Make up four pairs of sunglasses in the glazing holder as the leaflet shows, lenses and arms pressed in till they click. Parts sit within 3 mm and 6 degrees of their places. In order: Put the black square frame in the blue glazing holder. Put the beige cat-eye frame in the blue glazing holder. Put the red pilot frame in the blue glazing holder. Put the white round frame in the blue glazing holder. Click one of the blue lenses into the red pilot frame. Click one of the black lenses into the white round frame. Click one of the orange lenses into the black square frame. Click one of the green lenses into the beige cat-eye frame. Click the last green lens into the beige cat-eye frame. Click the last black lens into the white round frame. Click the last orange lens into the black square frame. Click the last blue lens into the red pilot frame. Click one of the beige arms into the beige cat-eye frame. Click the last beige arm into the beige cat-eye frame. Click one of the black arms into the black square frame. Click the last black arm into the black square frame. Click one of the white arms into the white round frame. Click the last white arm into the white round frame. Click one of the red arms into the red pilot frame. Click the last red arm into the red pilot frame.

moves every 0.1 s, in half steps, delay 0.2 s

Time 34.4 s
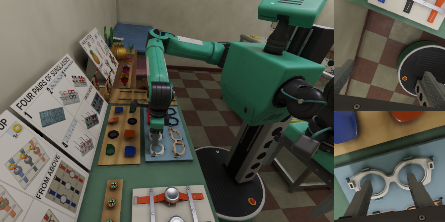C535 R501625380500600500502500600056e493553472 L572578304499600500469500595110e665525290

R463494480500576500500
R462496482500574500500
R464498481499574502500
R464500481499576502500
R463500480499576502500
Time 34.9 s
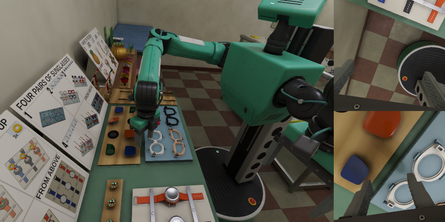C535 R490623374500600501566499575056e495551466 L572578304500600500469500595110e665525290

R463502480499576502500
R464502481497564501500
R468502482497544501500
R476502489499524502500
R489500496
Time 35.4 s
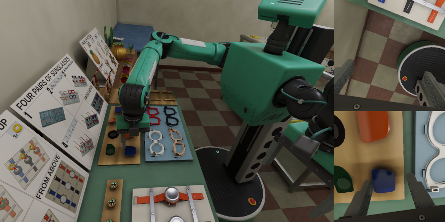C535 R479624368501600500599499516056e497553458 L572578304500600500469500595110e665525290

hold
hold
hold
R506508500500502500500e503500491
R510516497
R507518498
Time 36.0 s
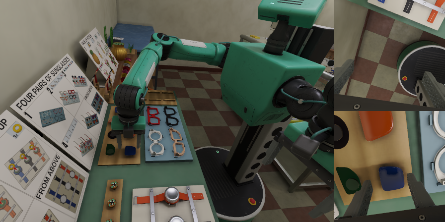C535 R478625367500600500599500512056e498553457 L572578304499600500469500595110e665525290

R503516499
R502510501
R501504503
hold
R501498503499500502479
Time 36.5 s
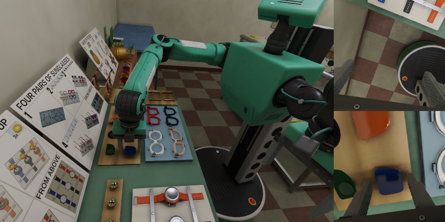C535 R479629366500600501599500511056e498555455 L572578304500600500469500595110e665525290

hold
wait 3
R501498503500500500492
hold
hold
R504480508
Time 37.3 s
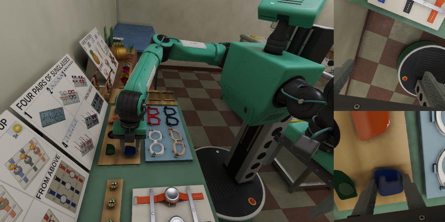C535 R479629366500600501599500511040e498555455 L572578304499600500469500595110e665525290

R508466520
R519466547498502499500
R529478579498504499500
R539486604501504498500
R545490616501504498500
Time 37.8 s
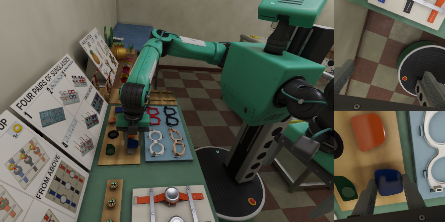C535 R482624373499600500599501510040e497551461 L572578304499600500469500595110e665525290

R547496622501504498500
R547502622501504498500
R544508614e500486598
R538508599501502498500
R528506574
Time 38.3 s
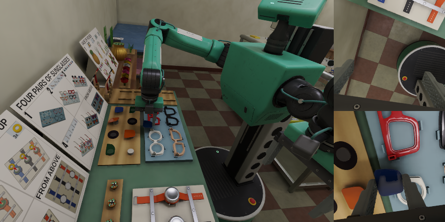C535 R493623403499600499600501507040e493544491 L572578304499600500469500595110e665525290

R519506547501502498500
R509502522
R504500508
hold
hold
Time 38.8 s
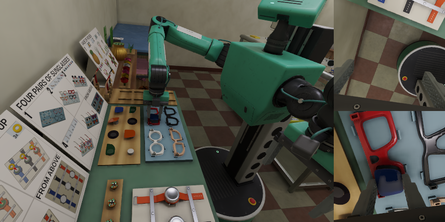C535 R498625417500600500600500506040e494543506 L572578304499600500469500595110e665525290

R501506503
R504514501500498500500
R504516501
R501512503
R501508503
R501504503500500500510
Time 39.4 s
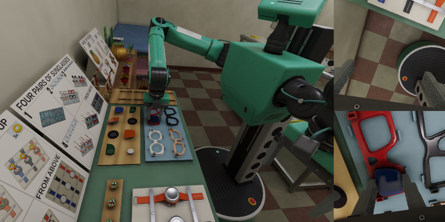C535 R498628417500600500600500507040e493544506 L572578304500600500469500595110e665525290

R501502503500500500505
hold
R502494501
R502492501500500500460
R501494503500500500460
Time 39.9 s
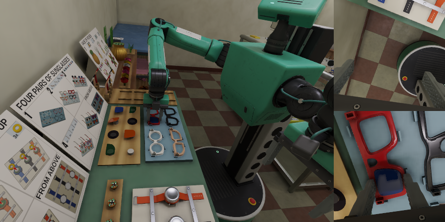C535 R499628417500600500600500507045e493545506 L572578304500600500469500595110e665525290

R501496503500500500476
hold
R501500503
R501506503
R501510503
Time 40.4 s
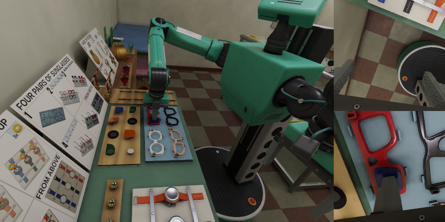C535 R499628417500600500600500507000e493544506 L572578304499600500469500595110e665525290

R501514503
R501520503
R501524503
R501526503500500500500
R501526503
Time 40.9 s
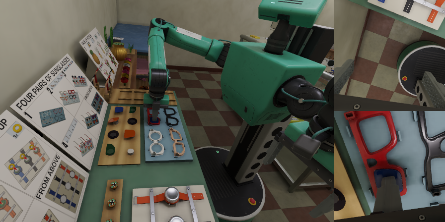C535 R499629417500600500600500507000e493545506 L573578304499600500469500595110e665525290

hold
hold
R501512503
R499498502501500498540
R497482501500500500540
R487468500499500502540e504482499
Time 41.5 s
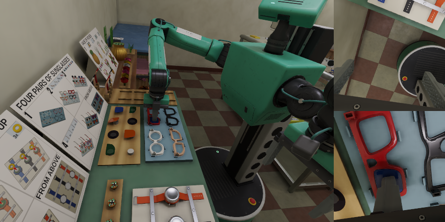C535 R498629417500600500600500507000e493545506 L572578304500600500469500595110e664525290

R460468494500500500538e503484497
R428480487500500500500e498500487
R408494484e494514481
R404502482e492520474
R426504488e494516475
